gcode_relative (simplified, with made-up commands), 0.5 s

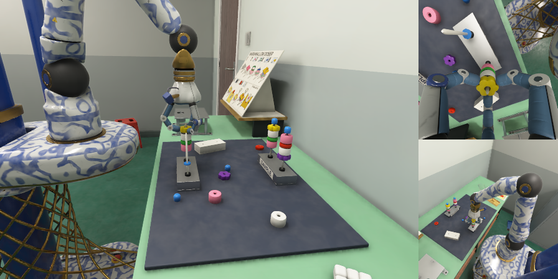R 385 -58 136, 0 0 -100, -51 86 0, 31, tips 0 -24 131, 20 11 130, -21 11 130. Base. Camera 361 -712 353, 14 93 -35, 99 -14 2

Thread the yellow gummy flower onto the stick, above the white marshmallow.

G91 G1 X-0.7 Y-0.3 Z-0.3 A0.0 B0.0 C0.0 S16.3
M100 (index) 1.2 0.0 0.9
